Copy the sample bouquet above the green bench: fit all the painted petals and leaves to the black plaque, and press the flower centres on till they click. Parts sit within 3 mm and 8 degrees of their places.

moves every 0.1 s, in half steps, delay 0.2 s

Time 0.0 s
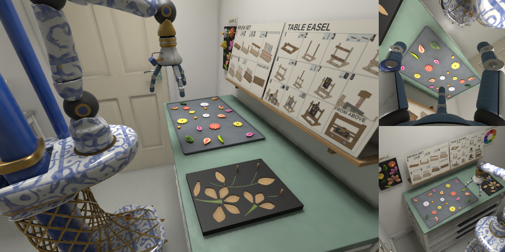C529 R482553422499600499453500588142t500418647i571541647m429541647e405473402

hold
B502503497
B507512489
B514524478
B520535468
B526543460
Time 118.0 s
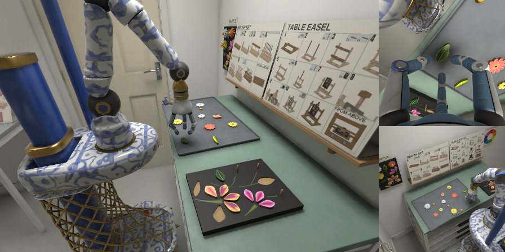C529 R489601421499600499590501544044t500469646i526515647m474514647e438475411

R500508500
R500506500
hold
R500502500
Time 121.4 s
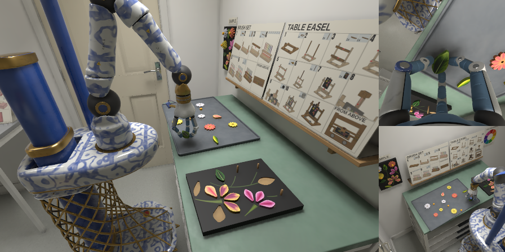C529 R494601417500600499595500531033t500473647i520512646m479512646e442476411

R581494417498562501500
R582500414498564501500e566526500
R585500415499566498500e568530500
R583500416499564498500
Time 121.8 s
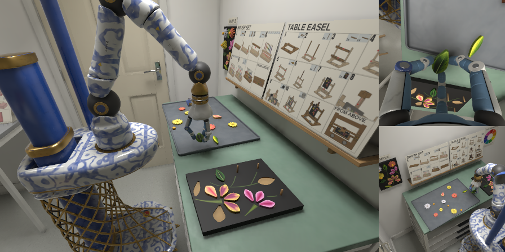C529 R509599402498600500600502492034t500473647i521511647m479512646e449479410

R582500414499564498500
R585500415499566498500
R583500416497564497500
R580500419497562499500
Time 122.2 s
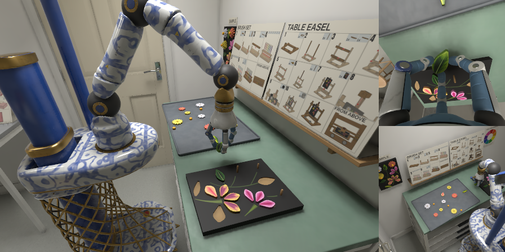C529 R527599383498600500584502446034t500473647i521511647m479512646e465486408

R575500423499558498500
R567502432499552496500
R560506441499546496500
R549512453499538498500
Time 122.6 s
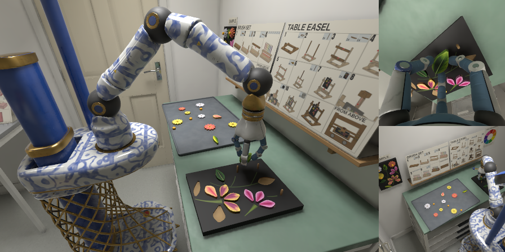C529 R544599366498600500551501414034t500473647i521511647m479512646e480499403

R541518460499530498500
R528522471499520498500
R516522484499512498500
R506518494499506498500
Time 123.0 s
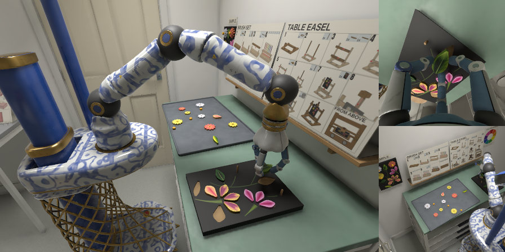C529 R554602356498600500526500404034t500473647i521511647m479512646e489511397

R502512499
R500508500
hold
R500502500
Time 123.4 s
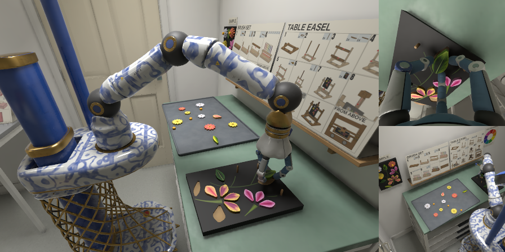C529 R556605354499600500522500403034t500473647i521511647m479512646e491514395

hold
hold
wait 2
R500500500500508500500
R500502500500516500500
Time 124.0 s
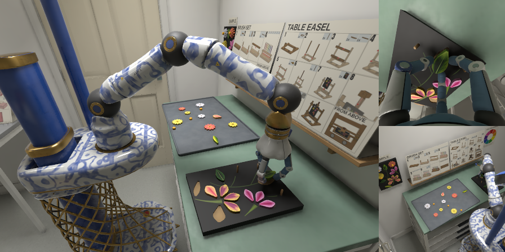C529 R556606354499600500523500403034t500473647i521511647m479512646e491514395

R500510500500516500500
R497516499500510500500
R497516499
R500510500500502500500
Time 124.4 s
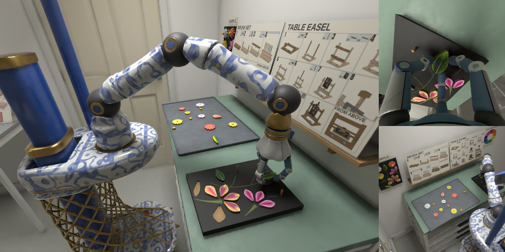C529 R556608354499600500513500401034t500473647i521511647m479512646e492515396

R500506500
R500504500
hold
R500502500
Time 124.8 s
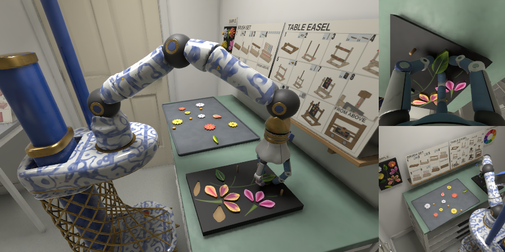C529 R555610354499600500512500401034t500473647i521511647m479512646e492516396

hold
hold
Ri499499499m501499500
Rt500501500i499500500
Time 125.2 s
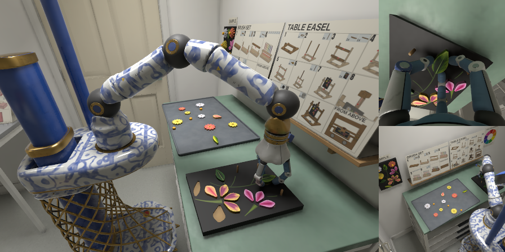C529 R556610354499600500512500401034t500473647i521511647m479512646e492516396

Rt500499500i501500500m499500500
Rt500498500i501500500m499501500
Rt500498500i502501500m498501500
Rt500498500i503501500m497501500
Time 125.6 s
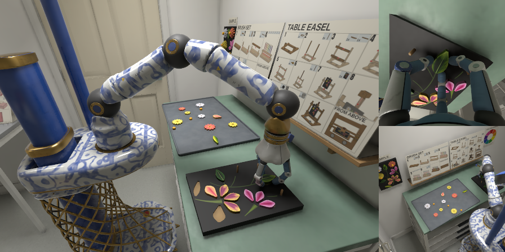C529 R555610354499600500512500401035t500472647i521512647m478512647e492516396

Rt500498500
Ri502501500m498501500
Rt500500499
Rt500501500
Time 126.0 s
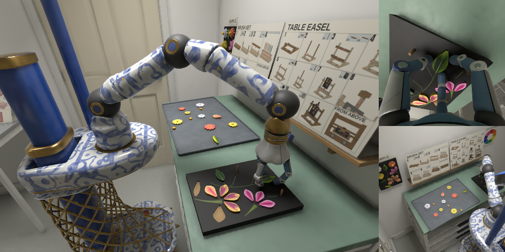C529 R556610354499600500512500401041t500470647i524513647m475514647e492516396

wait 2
R500484500
R499468503
R495462523500498500500i502501500
R491466548500494500500i501501500m500501500
R486476575500490500500i501501500
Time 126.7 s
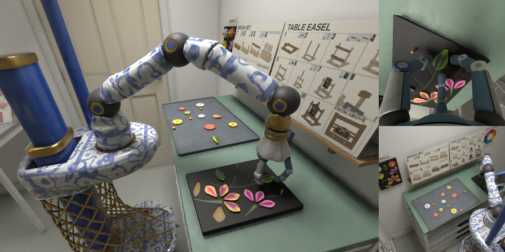C529 R555607354499600500512500401041t500471647i524513647m475514647e492515396

R484488593500490500500i500501500
R480496607501488502500
R479498615501486502500
R480500617501486502500
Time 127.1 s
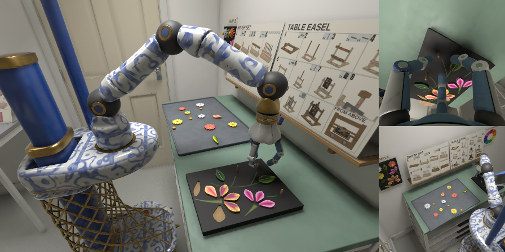C529 R553602369500600499518499402042t500471647i526514647m475515647e487506405

R480500617501486502500
R480500617501486502500
R479498615500486500500
R477500616500486500500e472490554
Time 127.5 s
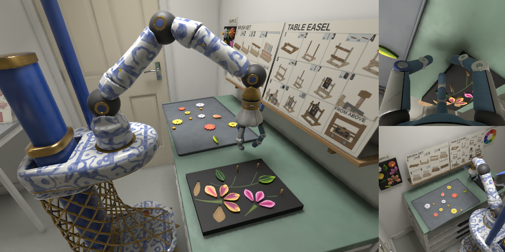C529 R548601395499600499529499404043t500471647i525515647m475515647e480500418

R478500618501486502500
R480500617501486502500
R479500615503486501500
R480500617503486501500
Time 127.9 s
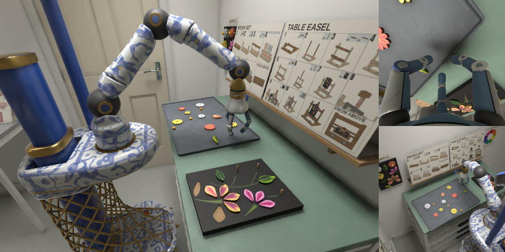C529 R544601420499600499539499408043t500471647i525515647m475515647e474497429

R479498615500486500500
R480500611500486500500
R479500605502488499500
R482500593503490501500
